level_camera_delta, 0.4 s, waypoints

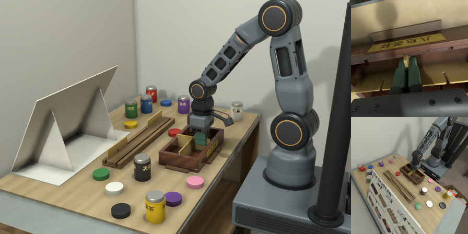R 87 585 1225, 0 100 1, -41 1 -91, 3. Base. Camera 1444, 0 38 93, 100 0 0

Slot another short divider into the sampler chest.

R500500500500500500517 B500500500
